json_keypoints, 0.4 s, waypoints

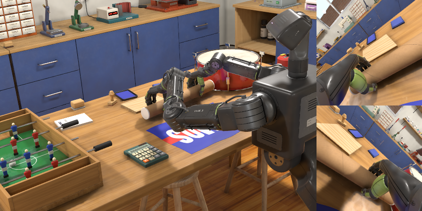R 730 -158 47, 16 2 -99, 98 12 16, 49, tips 15 13 125, 21 77 126, 4 77 125, -13 77 121, -28 76 109. L 705 92 51, 16 3 -99, -98 -12 -16, 50, tips 15 -12 124, 21 -77 126, 4 -78 125, -13 -78 122, -27 -74 109. Base. Camera -844 1207 851, 75 -54 -39, -60 -79 -6
{"right": {"points": [711.0, -159.8, 165.6, 695.9, -161.8, 41.7, 763.3, -153.5, 52.5], "thumb": [15.3, 12.9, 124.5], "index": [21.3, 76.7, 125.6], "middle": [3.9, 76.7, 125.4], "ring": [-12.5, 77.4, 121.3], "little": [-27.5, 75.6, 109.4]}, "left": {"points": [686.2, 88.6, 169.7, 670.8, 87.4, 45.6, 739.6, 95.9, 56.9], "thumb": [15.0, -12.5, 124.1], "index": [21.3, -77.2, 125.7], "middle": [4.1, -78.2, 125.5], "ring": [-12.5, -78.1, 121.9], "little": [-27.5, -73.7, 109.4]}, "base": [0.0, 0.0, 0.000]}

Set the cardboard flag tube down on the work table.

{"right": {"points": [710.9, -160.2, 268.8, 703.5, -161.4, 146.1, 756.2, -155.0, 154.6], "thumb": [16.2, 30.0, 122.5], "index": [21.0, 66.7, 124.2], "middle": [4.1, 70.7, 124.0], "ring": [-12.4, 75.1, 120.9], "little": [-27.4, 74.6, 109.4]}, "left": {"points": [685.8, 88.3, 273.1, 677.7, 87.9, 150.2, 731.9, 94.7, 159.1], "thumb": [16.8, -30.9, 122.2], "index": [21.0, -67.5, 124.5], "middle": [4.1, -73.2, 124.6], "ring": [-12.4, -75.9, 121.7], "little": [-27.5, -73.6, 109.4]}, "base": [0.1, 0.0, 0.000]}
